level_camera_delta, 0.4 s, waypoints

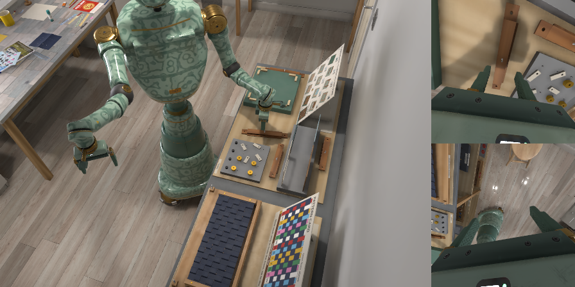R -506 1108 777, 1 100 1, -97 1 -25, 110. L 166 1411 1225, -1 100 -1, -20 -1 -98, 53. Base. Camera 1510, -5 79 62, 100 6 0

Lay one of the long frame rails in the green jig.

R500500500 L508518504501497499495 B500500500
